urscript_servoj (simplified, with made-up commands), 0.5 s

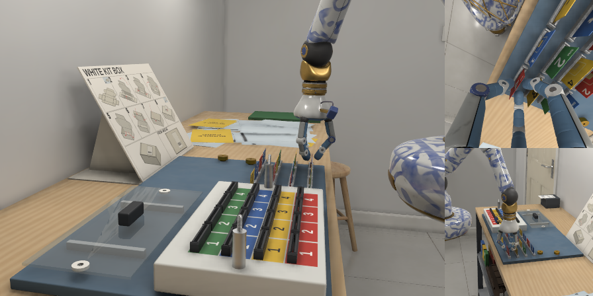R joints 27 36 -15 117 20 30 -57, 375 -258 57, 0 2 -100, 100 0 0, 16, tips 0 -18 146, 13 8 147, -13 7 147. Torso joints 521. Base. Camera 360 818 298, 21 -95 -21, -97 -22 2
servoj([0.4705, 0.6302, -0.2700, 2.0348, 0.3472, 0.5297, -0.9961])
rq_move(227)
set_thumb([0.000, -0.018, 0.146])
set_index([0.013, 0.008, 0.147])
set_middle([-0.013, 0.007, 0.147])
set_torso([0.521])
set_base([0.000, 0.000, 0.0000])

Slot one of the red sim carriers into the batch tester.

servoj([0.4741, 0.6335, -0.2655, 2.0397, 0.3507, 0.5197, -1.0003])
rq_move(255)
set_thumb([0.000, -0.008, 0.147])
set_index([0.005, 0.002, 0.147])
set_middle([-0.004, 0.002, 0.147])
set_base([0.000, 0.000, 0.0001])
